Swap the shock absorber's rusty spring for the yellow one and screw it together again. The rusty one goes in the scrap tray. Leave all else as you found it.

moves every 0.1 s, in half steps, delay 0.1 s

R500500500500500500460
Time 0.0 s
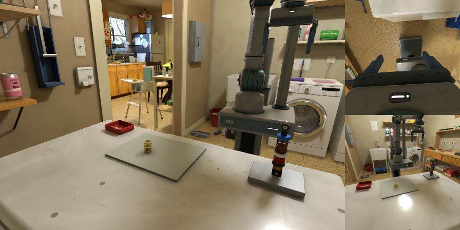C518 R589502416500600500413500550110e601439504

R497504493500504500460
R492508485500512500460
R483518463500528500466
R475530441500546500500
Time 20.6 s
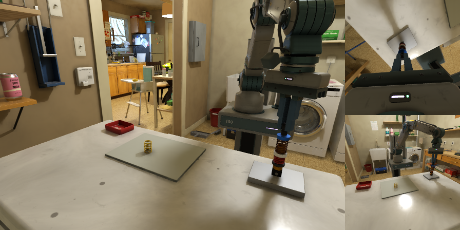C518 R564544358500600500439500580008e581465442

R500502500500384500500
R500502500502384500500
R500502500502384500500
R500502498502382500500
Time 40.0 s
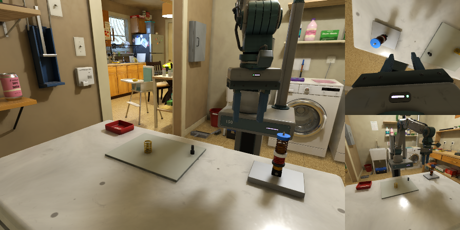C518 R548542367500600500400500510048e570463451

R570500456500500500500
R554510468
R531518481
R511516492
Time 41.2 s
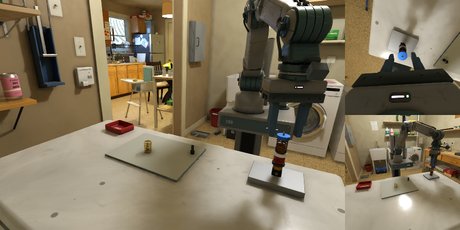C518 R564549358500600500400500510048e575467442

hold
R500500500
R500498500500500500460
R500498500500500500460
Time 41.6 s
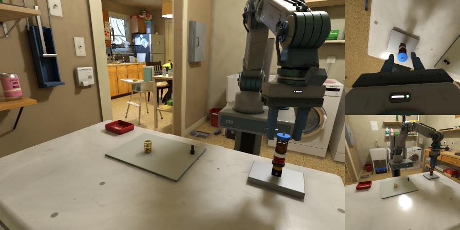C518 R564550358500600500400500510046e575468442

R500500500500500500469
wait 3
R500488500
R500474500
R498460502
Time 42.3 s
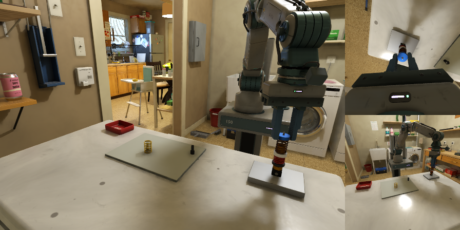C518 R564550358500600500400500510027e575467442

R491454503
R468460509
R443474515
R419494524
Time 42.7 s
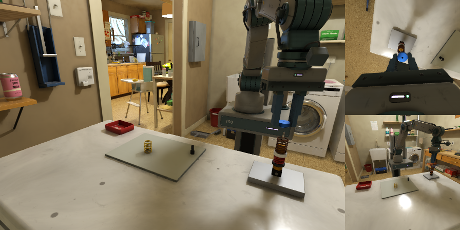C518 R562541359500600500400500509027e575466444

R407508528
R402522529
R401532527
R401538527
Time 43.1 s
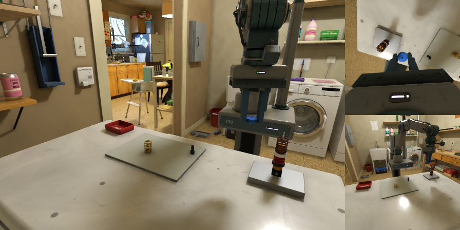C518 R544542364500600500400500509027e568466447

R401540527
R402544529
R407548528
R411556525e447536502
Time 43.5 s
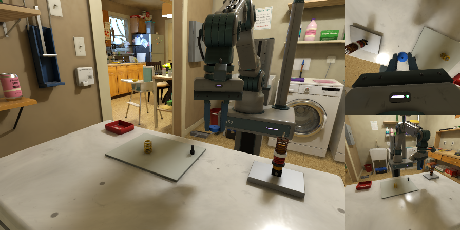C518 R523550369500600500400500510027e558471447

R420564522
R445574518
R470576510
R490566502
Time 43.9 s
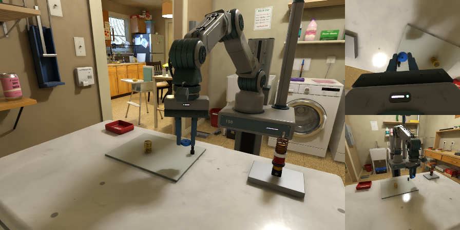C518 R507564374501600500400501510027e548479447

R496554501
R500536500
R502522500
hold
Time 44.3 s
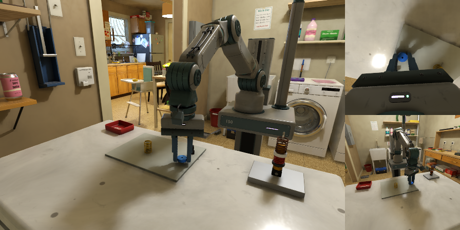C518 R506575374500600500400500510027e546484445

hold
hold
R500500500500500500521
hold
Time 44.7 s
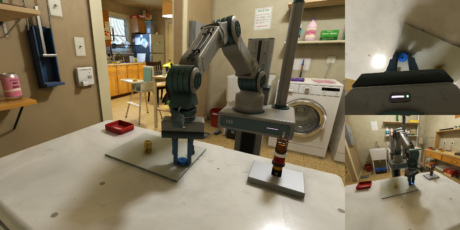C518 R506576374500600500400500510027e546484445

hold
hold
R500492500
R500480500
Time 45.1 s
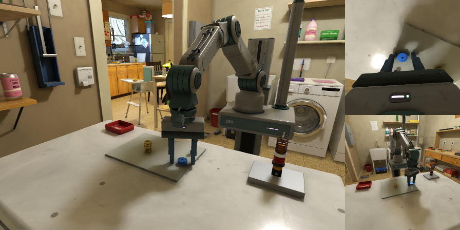C518 R506576374500600500400500510048e546484445

R502460498
R506440499
R525426494500500500497
R553422486500500500497
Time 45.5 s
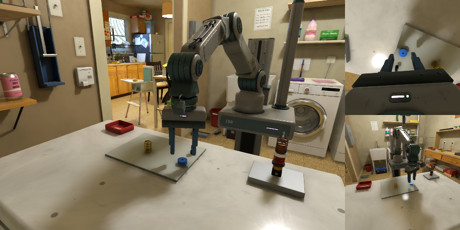C518 R506567374500600500400500510048e547481446

R576430479
R589440475
R591448474
R595452472
